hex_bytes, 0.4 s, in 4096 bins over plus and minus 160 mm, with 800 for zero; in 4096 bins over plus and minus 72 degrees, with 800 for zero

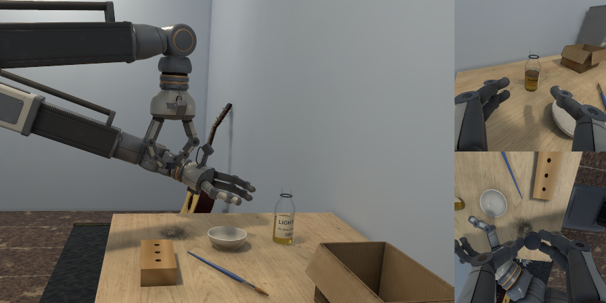R -108 172 873, 0 100 0, -93 0 -37, 20, tips 0 -17 144, 12 20 146, -12 20 146. L 49 261 947, 90 26 -36, -37 -1 -93, 65, tips 0 42 145, 12 -41 146, -12 -41 146. Camera 350, 1 17 99, 100 -6 0

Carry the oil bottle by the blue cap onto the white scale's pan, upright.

7FF800800800800800F3B8008008008008008008008008007FA85B9978008008007A6800800800800800800800800800
